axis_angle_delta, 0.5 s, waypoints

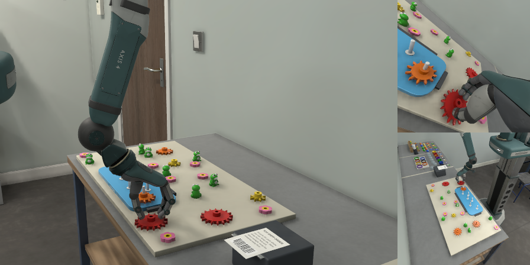R 423 -19 42, 0 0 -100, 100 -10 0, 30, tips 15 25 124, 23 70 125, 6 69 125. Base. Camera 212 -945 503, 32 91 -27, 94 -34 0

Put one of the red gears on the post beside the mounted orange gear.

position: 0.0 0.0 -0.6; rotation: -0.49 -0.86 -0.13 0.3; gripper: 1.5; thumb: 0.0 0.7 0.0; index: 0.0 -0.5 0.0; middle: 0.0 -1.0 0.0
